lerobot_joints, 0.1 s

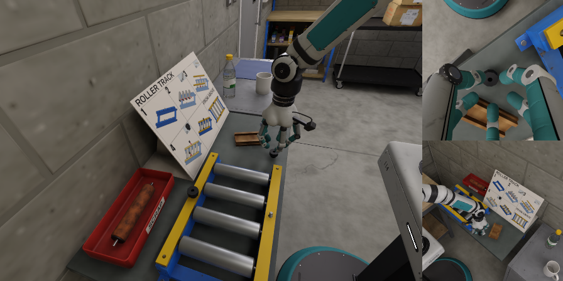R joints 22 13 129 0 38 -23, 430 -147 67, 0 0 -100, 100 2 0, 42, tips 0 -29 146, 27 -9 146, 17 23 146, -17 24 146, -28 -8 146. Torso joints 730. Base. Camera 425 426 527, 29 -72 -63, -94 -34 -5
{"j1.pos": 22.0, "j2.pos": 12.9, "j3.pos": 128.8, "j4.pos": 0.3, "j5.pos": 38.3, "j6.pos": -23.2, "grip.pos": 27, "thumb_x.pos": 0.0, "thumb_y.pos": -28.7, "thumb_z.pos": 146.4, "index_x.pos": 27.3, "index_y.pos": -9.0, "index_z.pos": 146.0, "middle_x.pos": 17.3, "middle_y.pos": 23.5, "middle_z.pos": 146.4, "ring_x.pos": -16.8, "ring_y.pos": 23.7, "ring_z.pos": 146.1, "little_x.pos": -27.9, "little_y.pos": -8.5, "little_z.pos": 146.5, "t1.pos": 730.1, "forward.pos": 0.0, "left.pos": 0.0, "turn_left.pos": 0.0}

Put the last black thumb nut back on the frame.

{"j1.pos": 22.5, "j2.pos": 14.5, "j3.pos": 129.0, "j4.pos": 0.3, "j5.pos": 36.6, "j6.pos": -23.8, "grip.pos": 20, "thumb_x.pos": 0.0, "thumb_y.pos": -23.7, "thumb_z.pos": 145.4, "index_x.pos": 21.3, "index_y.pos": -7.1, "index_z.pos": 144.0, "middle_x.pos": 13.3, "middle_y.pos": 17.4, "middle_z.pos": 144.4, "ring_x.pos": -12.8, "ring_y.pos": 17.7, "ring_z.pos": 144.2, "little_x.pos": -20.9, "little_y.pos": -6.5, "little_z.pos": 144.5, "t1.pos": 730.1, "forward.pos": 0.0, "left.pos": 0.1, "turn_left.pos": 0.0}
